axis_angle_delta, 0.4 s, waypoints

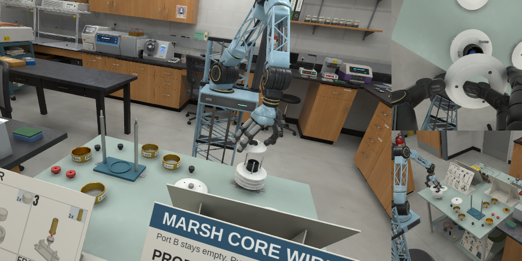R 613 249 176, 0 -1 -100, 48 -88 1, 31, tips 0 -33 159, 30 102 173, 0 21 160, -30 102 172. Base. Camera 1526 152 619, -89 -17 -43, -24 96 11

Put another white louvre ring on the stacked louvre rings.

position: 1.3 0.5 -0.1; rotation: 0.68 0.72 0.15 0.6; gripper: 1.5; thumb: 0.0 0.7 -0.4; index: 0.0 -0.8 0.4; middle: 0.0 -0.1 0.0; ring: 0.0 -0.7 0.4
base: 0.0 0.0 0.0
